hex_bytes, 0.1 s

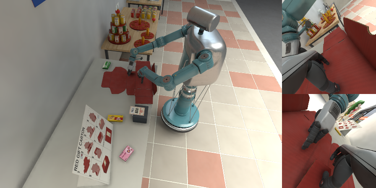R -73 1103 1239, -18 98 -2, -21 -5 -98, 27, tips 16 18 107, 16 76 108, 6 43 74. L 36 1115 1181, -1 100 0, 34 0 -94, 47, tips 13 -5 125, 15 -92 126, 7 -43 73. Base. Camera 1912, 3 75 66, 100 -4 0

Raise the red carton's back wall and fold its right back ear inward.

7BD7BE7197ED829877B898037FE7F380080080080080080080080080080080080075D800800800800800800800800800800800800
